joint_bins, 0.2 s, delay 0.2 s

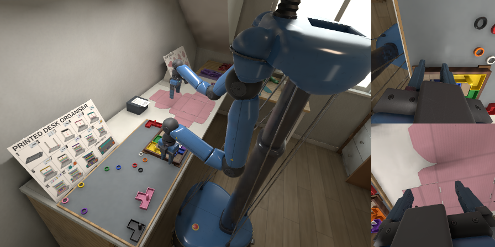R joints 16 23 86 0 -110 -16, 551 -351 140, 0 0 -100, 0 -100 0, 94. L joints -5 -16 124 0 -107 85, 327 191 85, 0 -1 -100, 98 -19 1, 36. Torso joints 745. Base. Camera 51 830 869, 24 -75 -61, -91 -39 12

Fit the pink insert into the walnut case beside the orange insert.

128 128 128 128 128 128 255 165 132 125 128 127 91 97 128 128 128 128
